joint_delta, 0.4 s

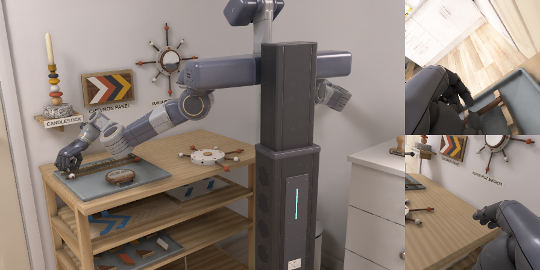R joints 58 77 -64 37 129 -96 -60, 545 -374 183, -7 59 -80, 64 64 42, 96, tips 15 -12 123, 21 106 124, 4 106 125, -13 107 122, -28 104 102. L joints 58 65 -71 55 14 -95 96, 488 613 28, -4 15 -99, 25 -96 -15, 2, tips 18 -35 106, 18 -60 108, 6 -44 74, -10 -40 66, -22 -39 59. Torso joints 540. Base. Camera -1068 642 580, 90 -35 -27, -37 -93 -3

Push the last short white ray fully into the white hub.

L498485497487491518508498t500496500i501508499m500500500l500500500
